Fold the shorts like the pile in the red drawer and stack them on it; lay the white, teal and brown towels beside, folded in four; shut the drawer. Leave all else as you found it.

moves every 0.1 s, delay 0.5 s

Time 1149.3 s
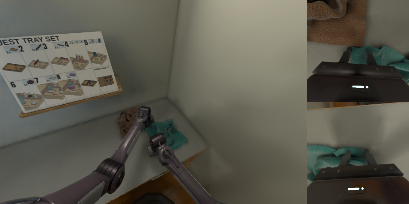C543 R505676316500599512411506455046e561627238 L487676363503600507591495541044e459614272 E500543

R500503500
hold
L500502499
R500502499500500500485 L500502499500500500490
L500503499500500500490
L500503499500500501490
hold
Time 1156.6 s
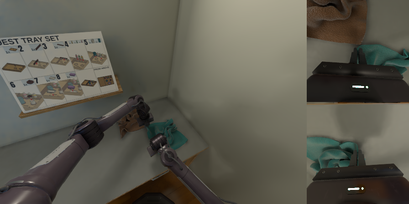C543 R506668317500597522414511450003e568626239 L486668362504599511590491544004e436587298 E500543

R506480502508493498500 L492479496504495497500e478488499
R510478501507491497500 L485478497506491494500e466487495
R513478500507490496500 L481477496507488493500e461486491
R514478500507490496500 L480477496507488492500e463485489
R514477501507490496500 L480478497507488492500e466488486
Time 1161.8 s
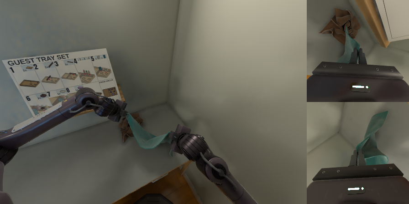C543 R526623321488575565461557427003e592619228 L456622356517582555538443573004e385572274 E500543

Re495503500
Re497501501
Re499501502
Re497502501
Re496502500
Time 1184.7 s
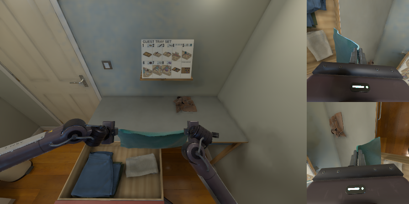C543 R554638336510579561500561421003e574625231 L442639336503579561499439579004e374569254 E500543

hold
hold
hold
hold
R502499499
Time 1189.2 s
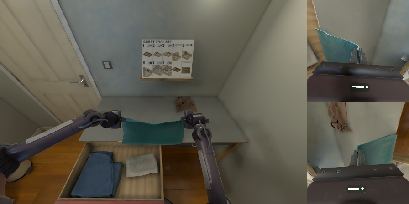C543 R555649366496577563500563423003e557626242 L442649366503577563499437577004e385580268 E500543

R502512517503499501500 L501512516504500499500
R501514515504500501500 L500514515504500500500
R501515514504499501500 L500515515504500500500
R501514515504499500500 L501514515504500499500
R501514515504499500500 L501515515504500499500
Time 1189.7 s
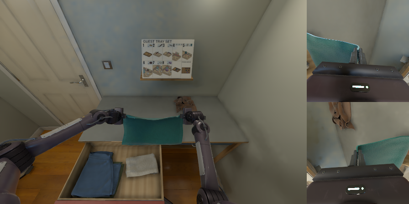C543 R554654379489574567501567426003e553624251 L442654378503574567500433574004e390583273 E500543

R501515515504499501500e500494516 L500514515504500500500
R501515515504500501500 L500514515504500500500
R500514511 L501514510
R501514504501500500500 L501514504
R501514501 L500513502
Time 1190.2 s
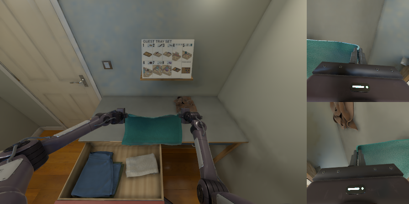C543 R554662388487569571501572430003e554622258 L442663388504570571499428570004e396587277 E500543

R501513501 L500513501
R500509500 L501509500
hold
hold
hold
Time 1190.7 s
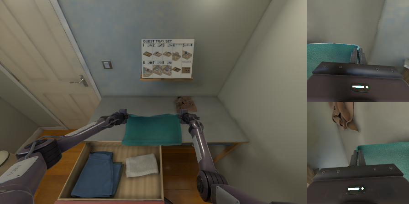C543 R555672394486566574500574433003e555620264 L442672394505567574499426567004e403592280 E500543

hold
L500498499501501500500
R501499499
L501499499
hold
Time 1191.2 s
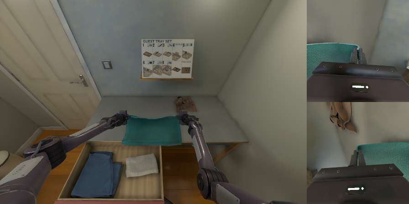C543 R554675395486566574500574433003e556619265 L442675394504567574499426567004e406593281 E500543

hold
hold
hold
hold
hold
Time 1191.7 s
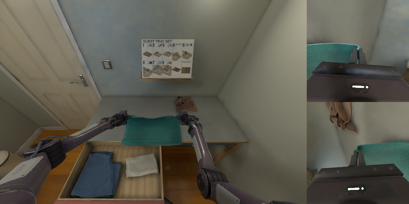C543 R555675395486566574500574433003e556619265 L442675394505567574500426567004e406593281 E500543

hold
hold
hold
R500498492 L499498492
R500498486500500500500 L499497485500500500500
R499498483 L498497483
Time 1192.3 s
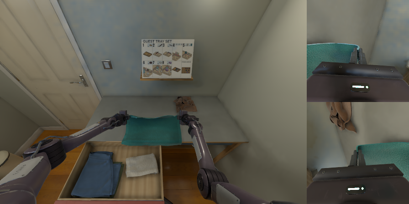C543 R555675395486566574500574433003e556619265 L442675394505567574500426567004e406593281 E500543

R498497483500499500500 L498496484500500500500
R499498484499499500500 L499498484e492496496
R500498485 L500498484499500500500
R500498485 L500497485
R500497484499500500500e494503489 L499497484
R499496484 L499496484500500500500
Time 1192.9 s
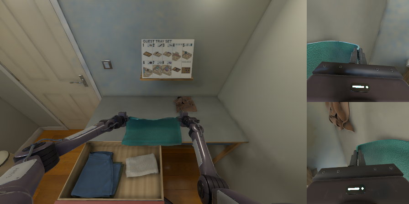C543 R554674389486567573500574433003e555621261 L441674389505567574500426567004e402593278 E500543

R499496484 L499495485
R499496484 L499496485499500500500
R500497484499500501500 L500497484
R500500483 L500499483
R500503482 L500502481500500500500
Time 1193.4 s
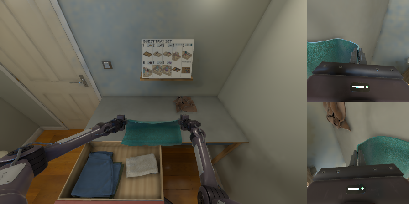C543 R554673381486568572501573431003e553624253 L441673380505568573500427568004e396591274 E500543

R500504481 L500503481
R500503480499500500500 L500504480499500500500
R500503480 L500504481
R500505481e496500487 L499504481
R500508483e496500488 L500507482
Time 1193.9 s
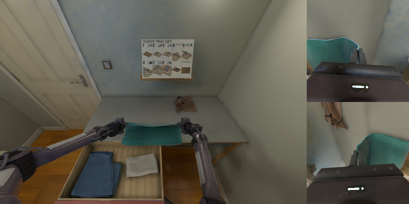C543 R553673372485569571500572430003e552626245 L440673372505569572500428569004e391589270 E500543

R500510484e498500489 L500510484
R500512485 L500512484
R500512485 L499511485500500500500
R500512484 L500511484
R500511484 L500512485
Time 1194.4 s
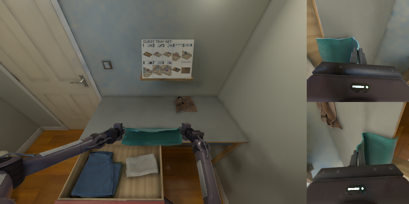C543 R553675362485570570500571430003e551627235 L440675362505570571500429570004e387589265 E500543

R500512487 L500512488
R500513490 L500513489501500500500
R500514491 L500513491
R501513491501500500500 L500513491
R501513491 L500512491501500500500
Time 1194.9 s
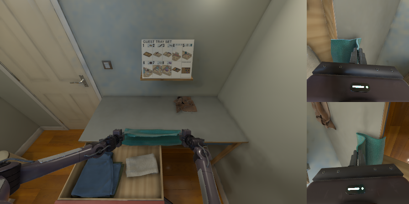C543 R553682354485570570500571429003e550626228 L440682354505570571500429570004e387590261 E500543

R500513490501500499500 L501512491
R500512492501500499500e497500499 L501512492501500500500
R501511495502500500500 L500511495502500500500
R500511497 L500511497
R501511497501500500500 L501511497501500500500e507506504
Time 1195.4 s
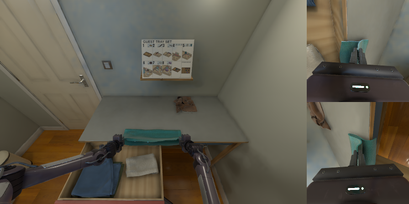C543 R553690349485569571500572430003e551626224 L439690348505570572500428570004e388593260 E500543

R501507498 L501506497
hold
hold
hold
hold
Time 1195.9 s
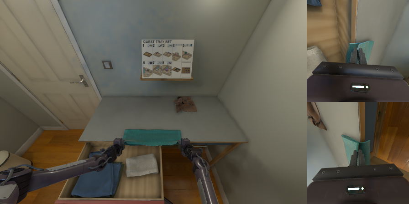C543 R552697346486568572500573431003e551626223 L439697346506568573500427568004e391597259 E500543

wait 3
R501499500500500500510 L501500500501499500510
R501500501500500500515 L501500501501499500513
R500501501 L501500501
R500501501501500500524 L501500501500500500522
L501500500
R501500500 L501500500
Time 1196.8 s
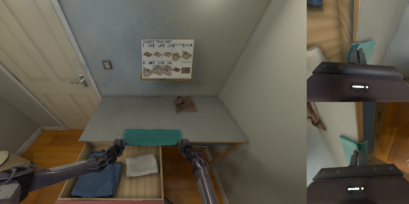C543 R552698346486568572500573432003e551626223 L439698346506568573500427568004e391597260 E500543

hold
hold
L500499500
hold
hold
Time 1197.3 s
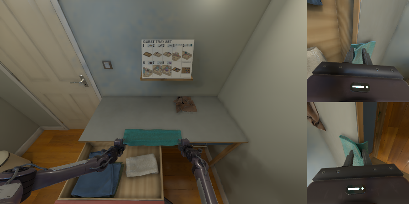C543 R552699347486567572500573432027e551626224 L439699346505568573500427568026e392598260 E500543

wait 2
R501496495 L501496494
R502492490 L500492489
R503491487 L499491486
R503492487 L500491486
R503492488 L500492488500499500500
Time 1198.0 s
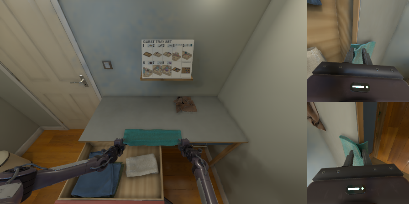C543 R552699347486567573500573432027e551626224 L439699347505568573500427568026e392598261 E500543

R503493489 L500493490
R502496493 L500495494
hold
L500499499
hold
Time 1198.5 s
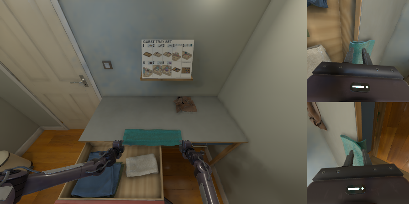C543 R553695342486567572501573432027e551625219 L439695341505568573500427568026e389596258 E500543

hold
L501499499
hold
R502499498499502501500 L501499498500500500503
R507498496496508504500e489499501 L500497496
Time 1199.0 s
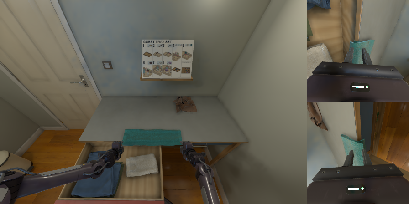C543 R554694339486567572500573432027e551625216 L439694339505568573499427568026e387595257 E500543

R511497494494513506503 L498495494
R512497492493514507500 L498494493501500500500
R513497492492514507504e497500500 L498494493
R513497492492515507500e504501500 L499494493
R513497493493515506500e504501500 L499494493501500501504
R513498492493514506500e500500502 L499495493
R512497492492514507503e499500504 L498495493
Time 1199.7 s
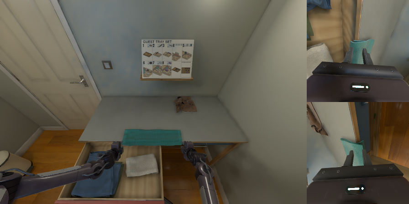C543 R556693338490571570489569429027e547624216 L438693338505568573499427568029e386594256 E500543

R511497492492514507500e498501505 L498494494
R512497493493515506500e499502505 L498494493501501500504
R512497492493515506500e500502506 L498495493
R512497492493514507503e501501507 L499495493
R512497492493514507500e501501508 L499494493
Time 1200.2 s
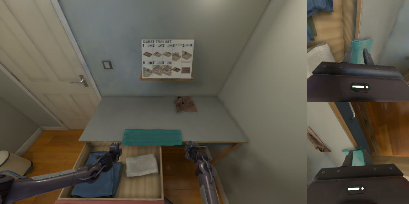C543 R563692334499579561460555427031e546624215 L437690334504567574500426567033e384592254 E500543

R512497492492514507500e502502509 L499494493501500500503
R512497492492514507500 L499494493
R512496492492514506503 L498495493
R510496492493514506500e502502510 L498495493
R511497492493515506500e504502510 L499494493501500500504
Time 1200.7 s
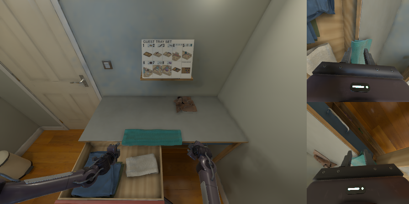C543 R570690330503588548434538435037e546624218 L436687331505566575500425566037e382589252 E500543

R511497491492515507500e503502512 L498494494
R511496492492514507503 L499494493
R511497492493514507500 L499494493
R511497492493514506500 L498495494501500500503
R510496492492514506500 L498495493
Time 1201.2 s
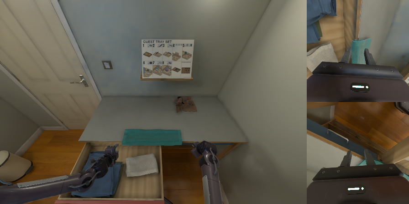C543 R576688326503594534415520452040e546625222 L435685327505566575500425566040e380587250 E500543

R511496492492514507504 L499494493
R511496492493514507500 L499494493501500500500
R508497492494513506500 L499495494
R505498495496507503500 L499497496
L500498498500500500503
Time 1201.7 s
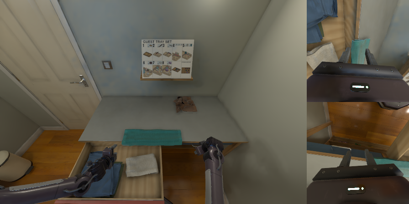C543 R581687322498598519403503476043e546626229 L433682324505565576500424565047e378585248 E500543

L501499499
hold
hold
hold
hold
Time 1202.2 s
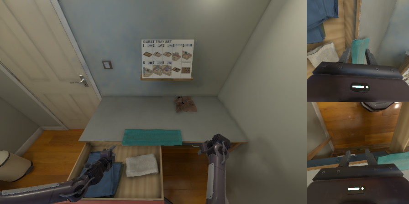C543 R586685319491599509400491500047e547626235 L432680321505564577500423564047e377583246 E500543

hold
hold
hold
R501500499
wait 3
B504503500
B513510500
B524519500
B534527501
B541532501
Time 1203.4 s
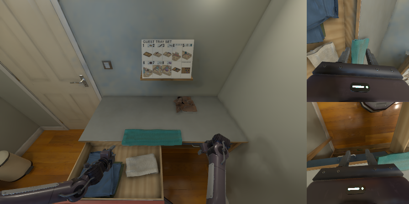C543 R586685319491599508400491499047e547626235 L432680321505564576500423564050e377582246 E500543

B545535501
B545536501
B542533501
B536528500
B528522500
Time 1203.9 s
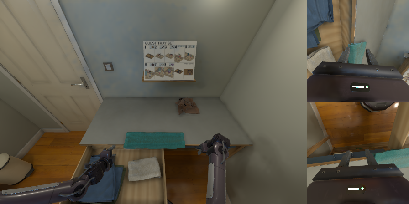C543 R585685320490599509400490499047e545626237 L432679322505564577500423564050e375583248 E500543

B518514500
hold
hold
hold
hold
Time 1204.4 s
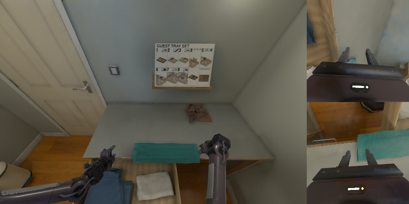C543 R586685318491599508400491499047e548626234 L433680321505564576500424564050e378582245 E500543

hold
hold
hold
hold
hold
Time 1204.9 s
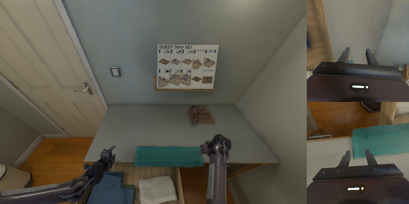C543 R586685318491599509400491499047e547626235 L433679321505564577500423564050e377582246 E500543

hold
R500507499499500500500
R499514501497500500500
R499516501497500500500
R500514500497500500500
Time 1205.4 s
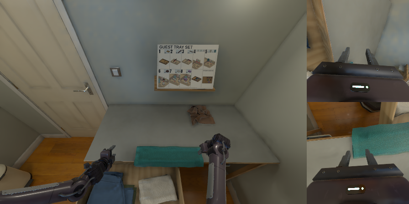C543 R586685319491599508400491499047e547626235 L433680321505564576500424564050e377582246 E500543

R500508499
R501502499
hold
hold
hold
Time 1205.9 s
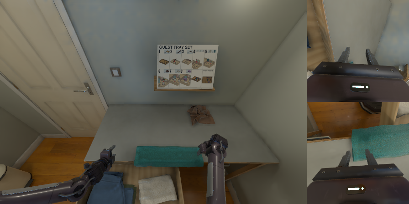C543 R585690319491599505400491500047e549626236 L432680321505564576500424564050e377582246 E500543

hold
R500500500
hold
hold
hold
R501504499
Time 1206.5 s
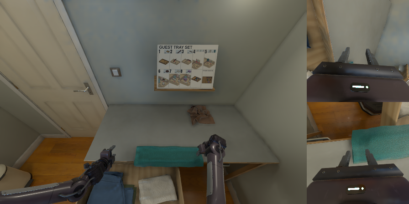C543 R585692319491600503400491500047e550626237 L432680321505564576500423564050e377582246 E500543

R501509498499500500500
R500511498498500500500
R501511499
R501511499499500500500
R501509498498500499500
R501505498
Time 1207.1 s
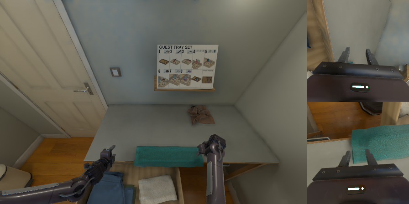C543 R585693319491600503400491500047e550626237 L432680321505564576500423564050e377582246 E500543

R501502499500500500500
R500500499
hold
hold
hold
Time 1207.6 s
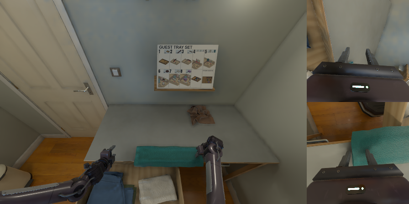C543 R585699319492600500400492500047e551627239 L432680321505564576500423564050e377582246 E500543

hold
R500501499
R500502499
R501502499
hold
R500502499
hold
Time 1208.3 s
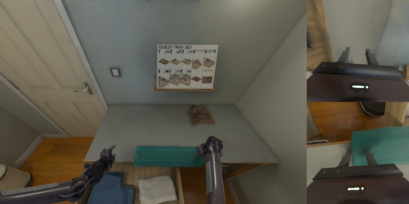C543 R585700319492600500400492500047e552627239 L432680321505564576500423564050e377582246 E500543

hold
R500502499
R500503499
R500503499
hold
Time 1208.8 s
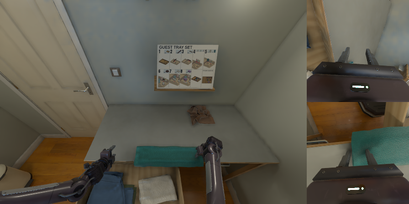C543 R585701319492600500400492500047e552626239 L432680321505564576500423564050e377582246 E500543

R500503499
R500503499500500500484
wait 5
R504504499500500499490
R504503499500500499490
R504503498500501499490
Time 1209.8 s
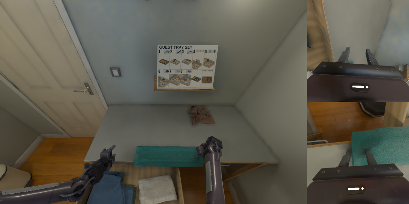C543 R585701319491600500400491500046e551626240 L432680322505564576500423564050e377583246 E500543

R504504498500501499490
R504503498500500499490
hold
R503503498500500499492
R503503498500501499492
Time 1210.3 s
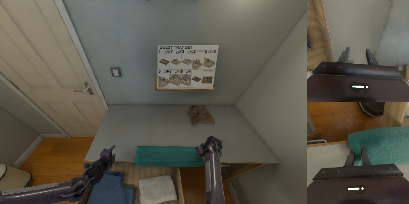C543 R585701319491600500400491499023e552626240 L433680322505564576500423564050e378583247 E500543

R503503498500501499492
hold
R503503498500500499493
R503503498500500499493
R503503498500500500493
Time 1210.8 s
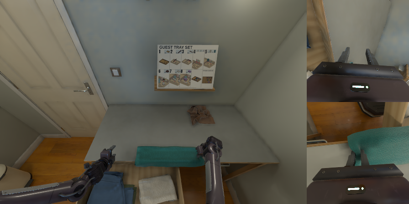C543 R585701319491600500400491500017e551626240 L433680322505564576500423564050e378583246 E500543

hold
R503503498
hold
hold
R501500499
Re506501497
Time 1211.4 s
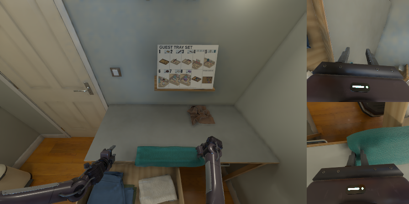C543 R585701319491600501400491500014e551626240 L433680321505564576500423564050e378583246 E500543

hold
Re509500498
hold
R502502499500500500500e512501500
Re515501501
Re514500502
Re515499503
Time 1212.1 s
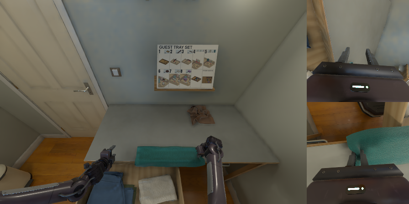C543 R585700319491600500400491500013e552627239 L433679321505564576500423564050e377583246 E500543

Re517499503
Re518498504
Re520497505
Re523497505
Re525496505
